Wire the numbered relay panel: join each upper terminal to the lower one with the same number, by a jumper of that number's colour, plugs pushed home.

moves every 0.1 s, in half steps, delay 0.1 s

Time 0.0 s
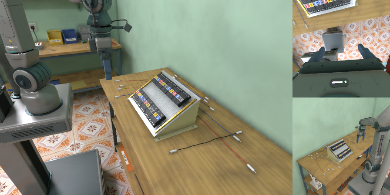C533 R465567393500600500532500405110e382488415

hold
B496500497
B486500488
B472501475
B458501461
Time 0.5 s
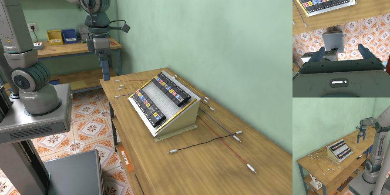C533 R462567390500600500531500405110e380488414

R496498497 B447502452
B439503446
B434504441
R499500498 B433504441
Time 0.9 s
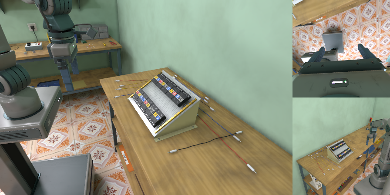C533 R437567371500600500517500402110e362488406

B435503445
R500500500 B441503450
B450502456
B461502465
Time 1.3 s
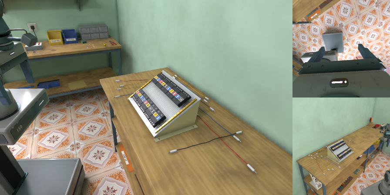C533 R405567354500600500502500400110e336488400

B475501479
R504502503 B489501491
B505500494
B520500484
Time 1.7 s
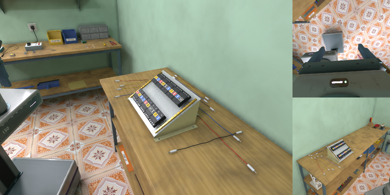C533 R393567349500600500496500400110e324488399

B535500469
B547499456
B556497446
R501500497 B563497440
